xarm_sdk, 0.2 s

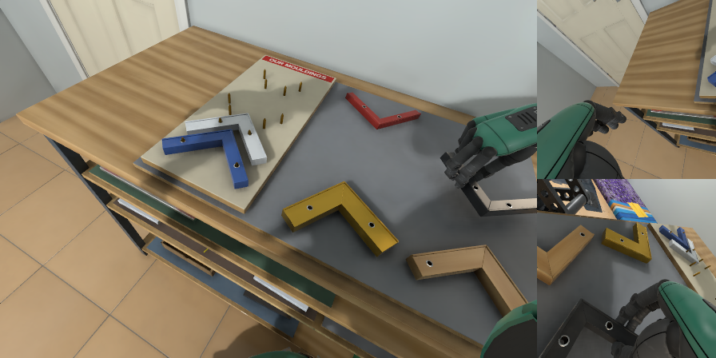R 350 -465 856, 0 0 -100, 18 98 0, 15, tips 15 31 124, 24 61 126, 7 61 125, -10 41 57, -22 41 52. L 425 233 1020, 0 0 -100, -100 0 0, 96, tips 15 12 123, 21 -106 124, 4 -106 125, -12 -107 122, -28 -104 102. Base. Head -17 37. Camera 193 -26 1173, 58 -23 -78, -28 -96 8
right.set_servo_cartesian([350.1, -465.4, 856.1, -179.8, 0.2, 169.4])
right.set_gripper_position(131)
right.move_thumb(15.2, 31.3, 124.1)
right.move_index(24.1, 61.0, 125.6)
right.move_middle(6.6, 61.1, 125.0)
right.move_ring(-9.8, 40.7, 57.1)
right.move_little(-21.8, 40.9, 52.2)
left.set_servo_cartesian([425.1, 233.1, 1020.3, 179.9, 0.0, -90.0])
left.set_gripper_position(850)
left.move_thumb(15.1, 12.0, 123.1)
left.move_index(21.1, -105.7, 124.2)
left.move_middle(4.0, -106.2, 125.3)
left.move_ring(-12.5, -106.9, 121.5)
left.move_little(-28.1, -104.4, 102.2)
base.move(0.0, 0.0, 0.0)
head.move(-17.1, 37.2)

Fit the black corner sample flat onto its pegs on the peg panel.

right.set_servo_cartesian([363.7, -454.9, 878.7, -179.8, -0.3, 162.4])
right.set_gripper_position(2)
right.move_thumb(17.0, 51.0, 117.4)
right.move_index(22.4, 51.4, 122.5)
right.move_middle(5.5, 51.3, 121.0)
right.move_ring(-9.9, 40.6, 56.9)
right.move_little(-21.7, 41.5, 50.9)
left.set_servo_cartesian([425.0, 233.3, 1020.3, 179.9, -0.1, -90.0])
